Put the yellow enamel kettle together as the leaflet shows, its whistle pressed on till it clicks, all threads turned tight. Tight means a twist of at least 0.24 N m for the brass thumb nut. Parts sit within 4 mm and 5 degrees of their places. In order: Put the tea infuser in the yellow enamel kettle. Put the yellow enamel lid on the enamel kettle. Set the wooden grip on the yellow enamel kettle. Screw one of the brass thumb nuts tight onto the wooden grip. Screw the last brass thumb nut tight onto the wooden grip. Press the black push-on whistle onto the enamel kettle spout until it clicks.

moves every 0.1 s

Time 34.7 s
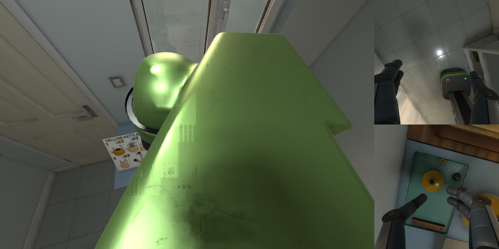C557 R507720418520597512554499416039t500472646i512528646m488528646e496655311 L345707176490599503527500596126t500575645i512426647m488426647e432644168 E415557

R498546517503499498500
R498537508
R498527501
R499515498
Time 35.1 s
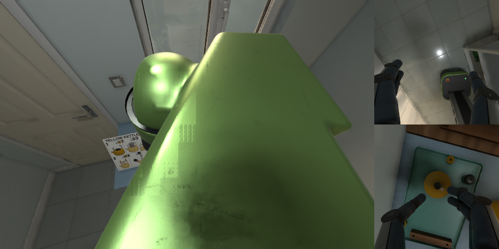C557 R506732422521597514555500417041t500470646i512528646m488529647e496652317 L346707176490599503527500596126t500575645i512426647m488426647e432644168 E415557

R500507497
R501502498
hold
R501500499
hold
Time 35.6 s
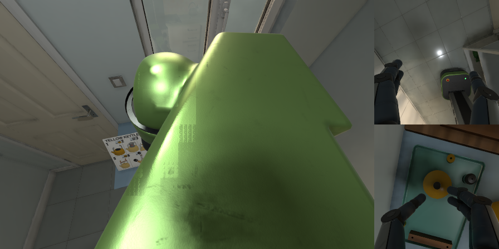C557 R506734422521597514555500417041t500470646i512528646m488529647e496652318 L346707176490599503527500596126t500575645i512426647m488426647e432644168 E415557

hold
hold
R504508501
R507517503
R509524504
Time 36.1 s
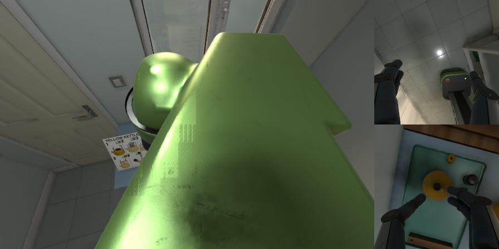C557 R507736422521597514555500417041t500470646i512528646m488529647e496651320 L346707176490599503527500596126t500575645i512426647m488426647e432644168 E415557

R508526504
R506524503500500499500
R504520501
R503514500
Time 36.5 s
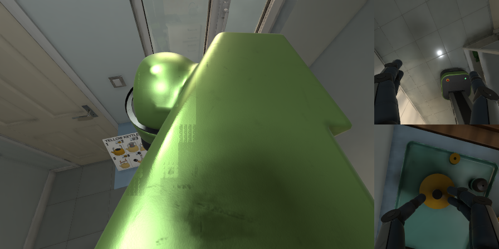C557 R509746424522597514555499417042t500470646i512528646m488529647e498648327 L345707176490599503527500596126t500575645i512426647m488426647e432644168 E415557

R502509499
R502505499
hold
hold
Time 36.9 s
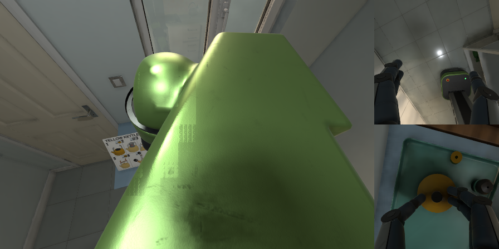C557 R510748424522597514555499417042t500470646i512528646m488529647e498646330 L345707176490599503527500596126t500575645i512426647m488426647e432644168 E415557

Rt500505500i500496500m500496500
Rt500512500i500488500m500488500
Rt500512500m500488500
Ri500492500m500492500
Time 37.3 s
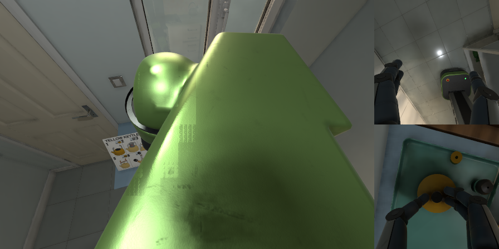C557 R510748424522597514555499417024t500479646i512520647m488520647e498646330 L345707176490599503527500596126t500575645i512426647m488426647e432644168 E415557

Rt500505498i500497499m500497499
Rt500508497i500494498m500494498
Rt500511496i500492497m500491497
hold
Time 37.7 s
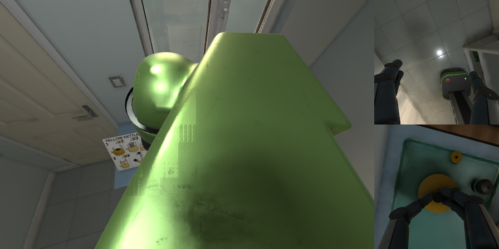C557 R510748424522597514555499417013t500485644i512515645m488516646e498646330 L345707176490599503527500596126t500575645i512426647m488426647e432644168 E415557

R501499500
hold
hold
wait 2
R500499499
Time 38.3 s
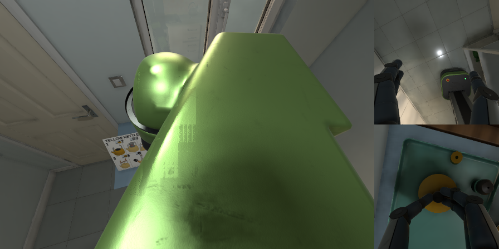C557 R510748424522597514555499417013t500486644i512515645m488516646e498646330 L345707176490599503527500596126t500575645i512426647m488426647e432644168 E415557

hold
hold
R500493499
R500485498
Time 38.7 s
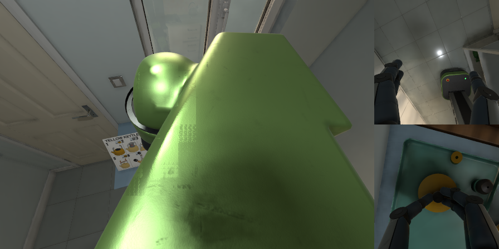C557 R510747424522597514555499417013t500486644i512515645m488516646e498646330 L345707176490599503527500596126t500575645i512426647m488426647e432644168 E415557

R499474498
R498465496
R497455495
R496449492
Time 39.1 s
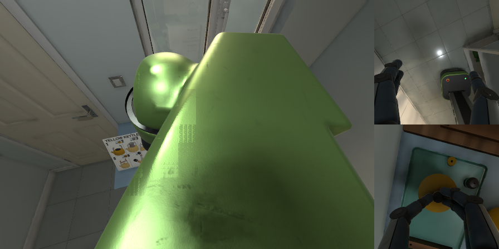C557 R508734423522596514555500417013t500486644i512515645m488516646e497651321 L345707176490599503527500596126t500575645i512426647m488426647e432644168 E415557

R496449484500499500500
R496454475500497500500
R495462463500496500500
R493468454499495500500
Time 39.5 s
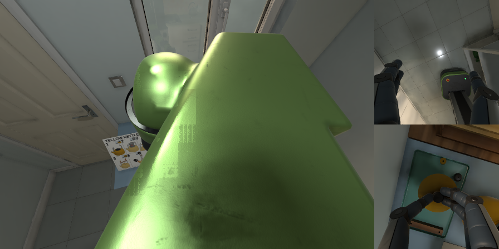C557 R506719413522596515558500419013t500486644i512515645m488516646e495655307 L345707176490599503527500596126t500575645i512426647m488426647e432644168 E415557

R492473446499494500500
R492475444499493501500
R492476443500493501500
R492478444500493500500
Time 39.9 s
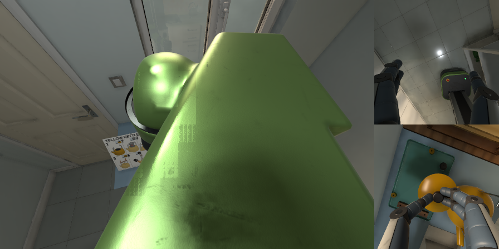C557 R503709394520597517565500424013t500486644i512515645m488516646e493658288 L346707176490599503527500596126t500575645i512426647m488426647e432644168 E415557

R493487448499494500500
R495498453499495500500
R499512459
R503522464
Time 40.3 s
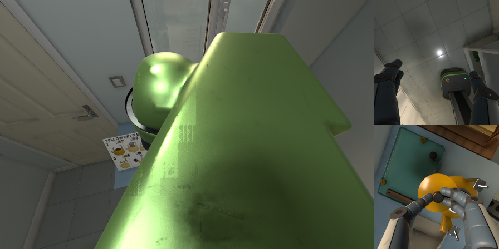C557 R501710377519597518569500427013t500486644i512515645m488516646e490657271 L346707176490599503527500596126t500575645i512426647m488426647e432644168 E415557

R506524466
R508522467
R509516469
R508510472
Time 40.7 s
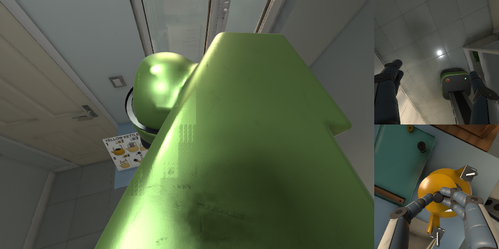C557 R503717366519597517569500427013t500486644i512515645m488516646e487655261 L346707176490599503527500596126t500575645i512426647m488426647e432644168 E415557

R507505478
R505503484
R503501492
hold
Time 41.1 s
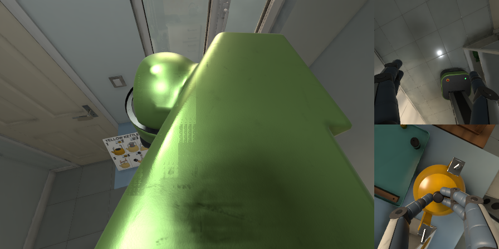C557 R505718361519597517569500427013t500486644i512515645m488516646e484653256 L346707176490599503527500596126t500575645i512426647m488426647e432644168 E415557

hold
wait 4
R502501500
hold
hold
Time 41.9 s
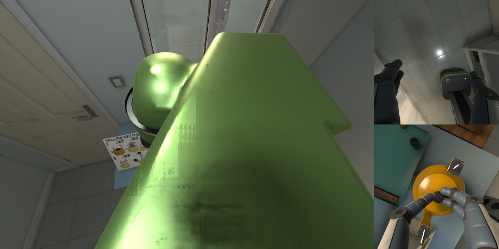C557 R505718361519597517569500427013t500486644i512515645m488516646e484653256 L346707176490599503527500596126t500575645i512426647m488426647e432644168 E415557

hold
hold
R500501499499499500500
R500502497498499501500
R500503497498500501500
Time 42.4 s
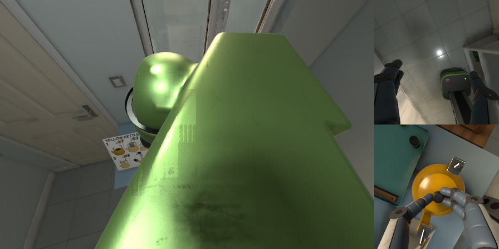C557 R505719360518597516569499428013t500486644i512515645m488516646e484654256 L346707176490599503527500596126t500575645i512426647m488426647e432644168 E415557

R500504497498500501500
R500505498
R500505498
R501505499
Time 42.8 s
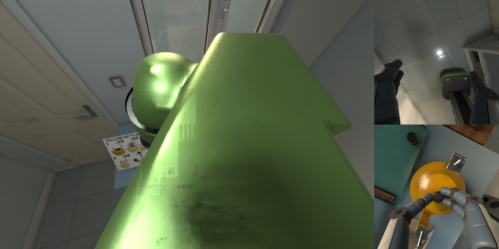C557 R504720359518597515569498428013t500486644i512515645m488516646e484654256 L346707176490599503527500596126t500575645i512426647m488426647e432644168 E415557

R501506500
R501506500
R501506500
R501506500
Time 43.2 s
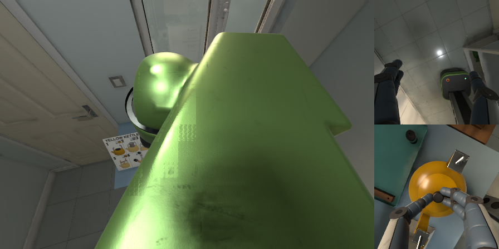C557 R504723359518597515569498428013t500486644i512515645m488516646e484654257 L346707176490599503527500596126t500575645i512426647m488426647e432644168 E415557

R501506500
R501505500
R501505500
hold
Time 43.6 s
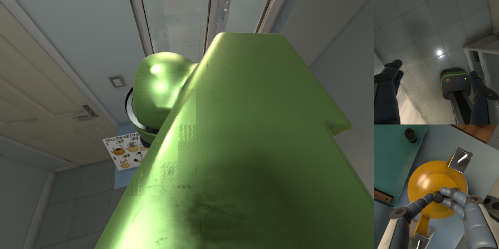C557 R504725360518597515569498428012t500486644i512515645m488516646e484654257 L346707176490599503527500596126t500575645i512426647m488426647e432644168 E415557

R501499500
hold
hold
R501500500
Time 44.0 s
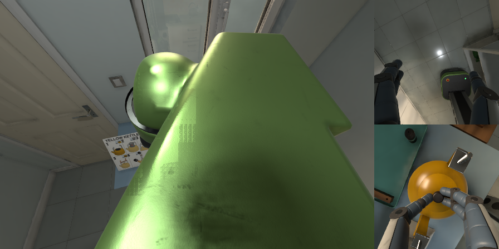C557 R504724359518597515569498428012t500486644i512515645m488516646e484654257 L346707176490599503527500596126t500575645i512426647m488426647e432644168 E415557

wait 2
Rt500505498i500496499m500495498
Rt500501500i500499500m500499500
Rt500499500i500501500m500501500
Rt500498500i500502500m500502500
Rt500497500i500504500m500504500
Rt500494500i500506500m500506500
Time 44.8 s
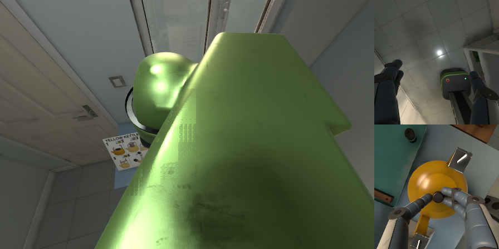C557 R504724359518597515569498428017t500483644i512518646m488518646e484654257 L346707176490599503527500596126t500575645i512426647m488426647e432644168 E415557

Rt500493500i500506500
Rt500494501i500504501
hold
hold
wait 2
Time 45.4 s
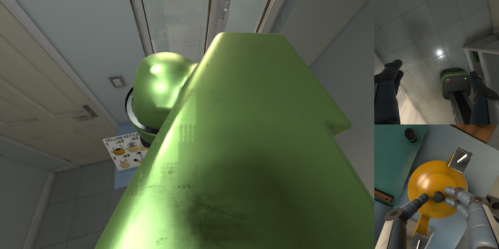C557 R504724359518597515569498428030t500476645i512523647m488523646e484654257 L346707176490599503527500596126t500575645i512426647m488426647e432644168 E415557

R501490500 Lt500499500i500501500m500501500
R501479500 Lt500493503i500506502m500506502
R501465500 Lt500497500i500503500m500503500
R500456501t500495500i500504500m500504500 Lt500496501i500503501m500503501
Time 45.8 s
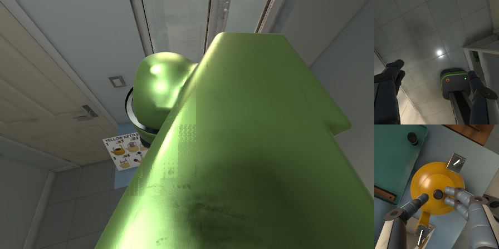C557 R504720359518597515569498428030t500476645i512523647m488523646e484654256 L346707176490599503527500596126t500572647i512429647m488429647e432644168 E415557

R498454503499498500500i500505500m500505500 Lt500487503i500510503m500510503
R494459507499495500500i500504500 Lt500498499i500503499m500503499
R488475515500490500500 Lt500500498
R481492522500486500500 Lt500502497i500502498m500502498
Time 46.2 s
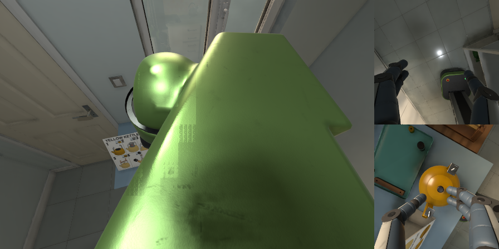C557 R502704362517597516573498432039t500471645i512528647m488528646e486654258 L346707176490599503527500596114t500566647i512435648m488435648e432644169 E415557

R475507528501482501500 Lt500499499i500502499m500502499
R472516531501479501500 Lt500496500i500504500m500504500
R471520533501478501500 Lt500496500i500504500m500504500
R470522533500478500500 Lt500496500i500504500m500504500
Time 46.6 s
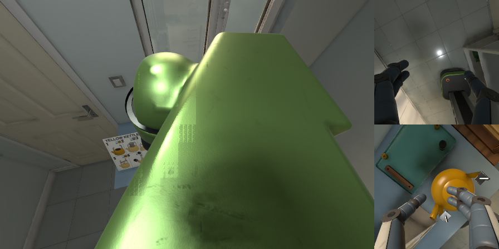C557 R492708373513597520588498452040t500471645i512528647m488528646e490657268 L346707176490599503527500596108t500563646i512439647m488439647e432644168 E415557

R470521533501478501500 Lt500496500i500504500m500504500
R470521532501478501500 Lt500496500i500504500m500504500
R470521532501477501500 Lt500496500i500504500m500504500
R470521532501477501500 Lt500496500i500504500m500504500
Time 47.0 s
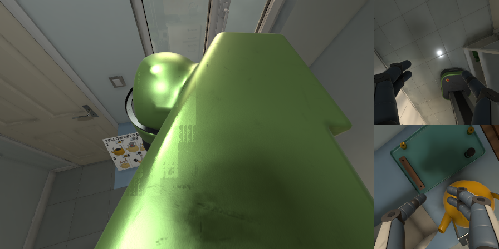C557 R482715383508597523597499474040t500471645i512528647m488528646e492658282 L346707176490599503527500596100t500559646i512443647m488443647e432644168 E415557

R470521533501478501500 Lt500496500i500504500m500504500
R471521533501478501500 Lt500492500i500504500m500504500
R472522531501479501500 Lt500496500i500504500m500504500
R474524529501480501500 Lt500496500i500504500m500504500
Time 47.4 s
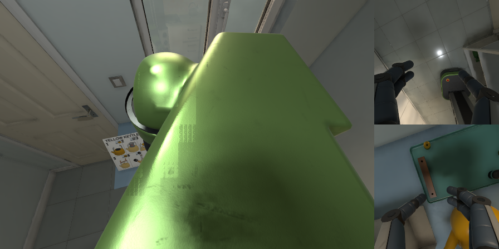C557 R470724396500597525600499505040t500471645i512528647m488528646e492657298 L346707176490599503527500596087t500552646i512448647m488448647e432644168 E415557

R479527523500484501500 Lt500496500i500505500m500505500
R485530516500489500500 Li500505500m500505500
R492527508500494500500 Lt500496500i500505500m500505500
R497521502 Lt500496500i500505500m500505500
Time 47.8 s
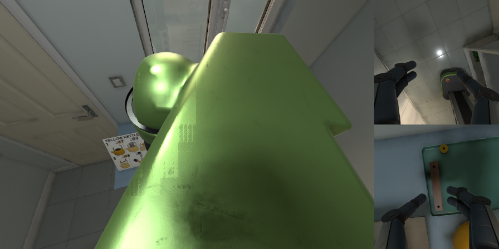C557 R464734403496597524598499520040t500471645i512528647m488528646e490654311 L346707176490599503527500596079t500549646i512453647m488453647e432644168 E415557

R500513500 Lt500496500i500505500m500505500
R501506499 Lt500496500i500505500m500505500
Lt500496500i500505500m500505500
R501500499 Lt500495500
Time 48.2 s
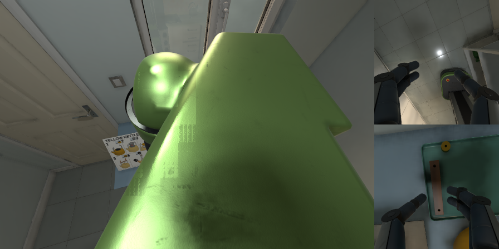C557 R463738404495597525598499522040t500471645i512528647m488528646e490654313 L346707176490599503527500596069t500544646i512458647m488458647e432644168 E415557

Lt500494499i500505499m500505499
Lt500497500i500503500m500503500
Lt500493499i500506499m500506499
Lt500483496i500514498m500514498
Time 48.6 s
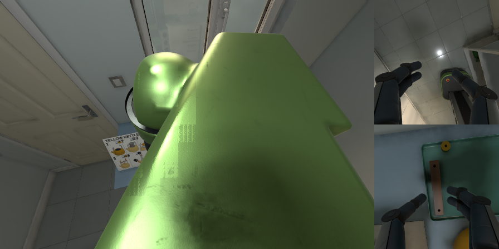C557 R463739403495597525598499522040t500471645i512528647m488528646e490654313 L346707176490599503527500596058t500538645i512463646m488463646e432644168 E415557

Lt500495500i500503500m500503500
Lt500489498i500509499m500509499
Lt500507502i500496501m500496501
hold
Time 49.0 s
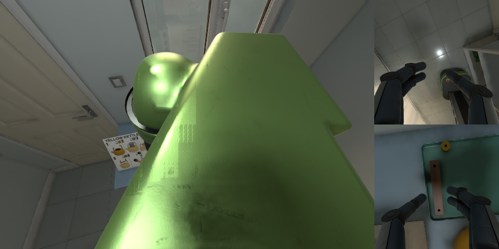C557 R463739403495597525598499522040t500471645i512528647m488528646e490654313 L346707176490599503527500596038t500527644i512472645m488472645e432644168 E415557

hold
hold
Lt500501500
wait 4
R501498499 L502499499
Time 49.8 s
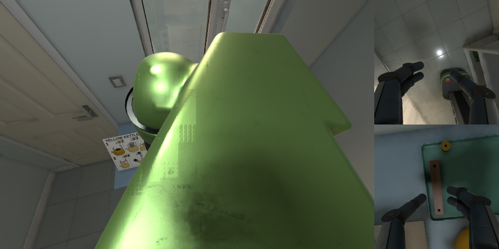C557 R463739403495597525598499522040t500471645i512528647m488528646e490654313 L346707176490599503527500596051t500535645i512467646m488467646e432644168 E415557

L502499498
hold
hold
hold
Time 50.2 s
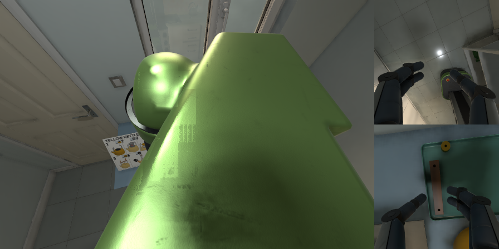C557 R463738403495597525598499522040t500471645i512528647m488528646e490654313 L346707176490599503527500596051t500535645i512467646m488467646e432644168 E415557

R501510500501499501500t500503500i500497500m500497500
R502521501t500504499i500496499
R502528503t500502500i500498500
R501528504500499500500t500505499i500496499m500497500 L501499500
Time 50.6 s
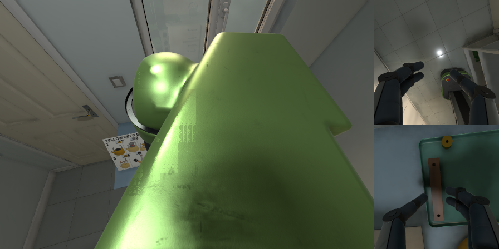C557 R463745404494597525597500522034t500474645i512525646m488525646e490653317 L346707176490599503527500596051t500535645i512467646m488467646e432644168 E415557

R501522503t500499500i500501500m500501500
R501515502t500499500i500501500m500500501
R503507501i500501501
R504502500
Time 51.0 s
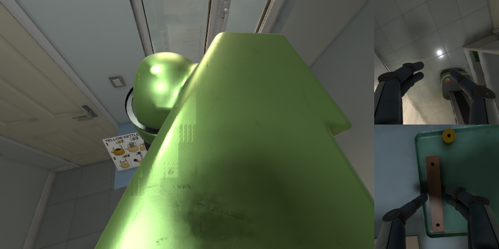C557 R464751405494597525597500523034t500474645i512525647m488525647e490650323 L346707176490599503527500596051t500535645i512467646m488467646e432644168 E415557

R506499500
R506499500
R503500500
R500502499m500500499
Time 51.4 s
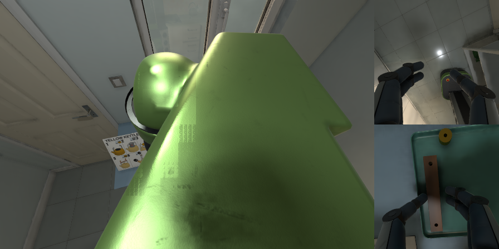C557 R465751405494597525597500523034t500474645i512525647m488525647e490650324 L346707176490599503527500596051t500535645i512467646m488467646e432644168 E415557

R499503499
R499504499
R500503499
hold
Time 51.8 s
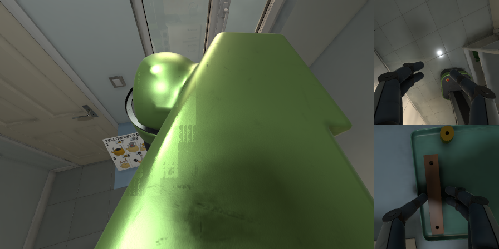C557 R464753405494597525597500523034t500473645i512525647m488525646e490649325 L346707176490599503527500596051t500535645i512467646m488467646e432644168 E415557

R501500499
Rt500503500i500495499m500497500
Rt500510501i500494500m500490501
R500500499i500494500
Rt500505500i500495500m500495500
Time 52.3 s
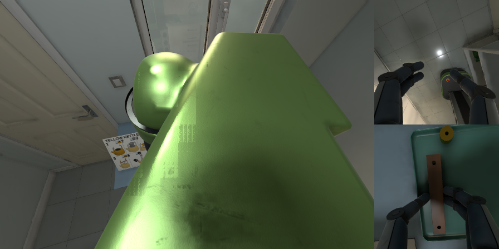C557 R465753406494597525597500523025t500479646i512521647m488521647e490649325 L346707176490599503527500596051t500535645i512467646m488467646e432644168 E415557

Ri500498499m500498499
Rt500508497i500494498m500494498
Rt500514494i500490496m500489496
Rt500517493i500487496m500486496
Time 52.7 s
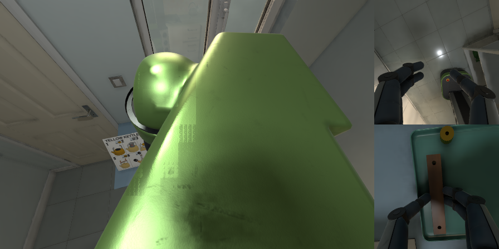C557 R464753406494597525597500523021t500481645i512520647m488519646e490649326 L346707176490599503527500596051t500535645i512467646m488467646e432644168 E415557

Rm500486495
Ri500487495
hold
hold
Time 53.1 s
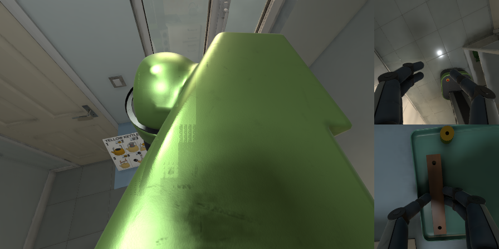C557 R464753406494597525597500523020t500482645i512519646m488519646e490649326 L346707176490599503527500596051t500535645i512467646m488467646e432644168 E415557

R501494498 Lt500498500i500501500m500501500
R501486498 Lt500491498i500507499m500507499
R502474497t500510496i500491497m500490497 Lt500495500i500504500m500504500
R502463495 Lt500496500
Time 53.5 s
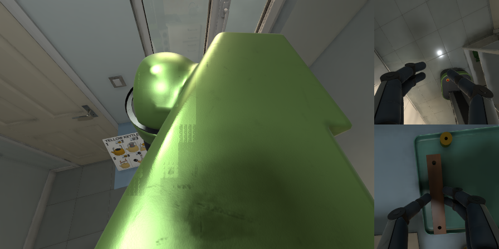C557 R465747405494597525597500523021t500481645i512519646m488519646e490651321 L346707176490599503527500596041t500529645i512471646m488471646e432644168 E415557

R503453493501501501500 Lt500488497i500510498m500510498
R504448493501502501500t500512496i500490497m500489497 Lt500498500i500502500m500502500
R506451492500506500500t500514495i500488496m500488496 Lt500488497i500510498m500510498
R510458489500510500500t500515495i500487496m500486496 Lt500505502i500498501m500498501
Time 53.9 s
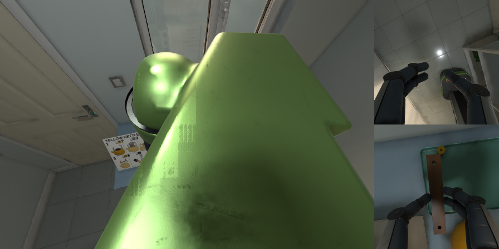C557 R466730403495596526598500519021t500481645i512519646m488519646e491655309 L346707176490599503527500596025t500520643i512478645m488478645e432644168 E415557

R514468486500516500500t500515494
R517476483500519500500
R518481482500521500500m500487495 Lt500503501
R519482481500522500500 Li500499501m500499501
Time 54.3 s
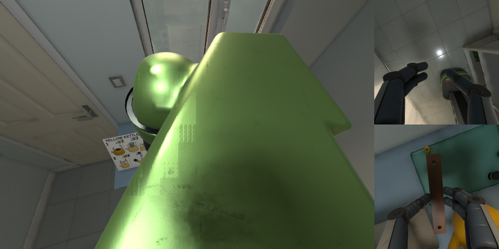C557 R472721397501596526600500495020t500481645i512519646m488519647e492658297 L346707176490599503527500596035t500527645i512475646m488475646e432644168 E415557

R519483481500523500500t500510497i500491497m500490497
R519483481500523500500
R519483481500522500500
R519483481500522500500
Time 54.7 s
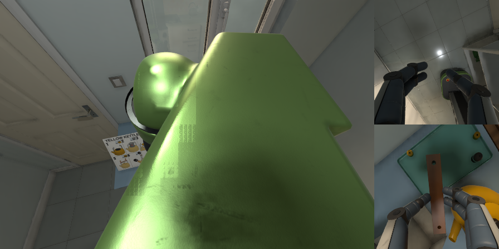C557 R478716391507597525596500471021t500481645i512519646m488519647e492658286 L346707176490599503527500596036t500527646i512474647m488474647e432644168 E415557

R519484481500522500500
R519484481500522500500
R520484481500522500500
R520484481501522500500
